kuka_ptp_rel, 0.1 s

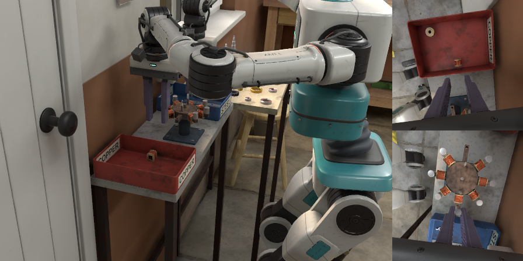R joints 113 22 -112 100 -71 75 -12, 434 -69 125, 0 0 -100, 99 -12 0, 14. L joints 89 35 -82 94 90 -97 -38, 488 155 125, 0 -1 -100, 99 -12 0, 32. Torso joints 325. Base. Camera 211 1196 619, 14 -88 -44, -98 -18 4

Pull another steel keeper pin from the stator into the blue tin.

R: PTP_REL {A1 0.41, A2 2.28, A3 0.05, A4 1.49, A5 -1.18, A6 0.19, A7 -3.93}
R: GRIP(0.0)
L: PTP_REL {A1 0.55, A2 -2.85, A3 0.96, A4 -0.45, A5 1.09, A6 -0.58, A7 2.57}
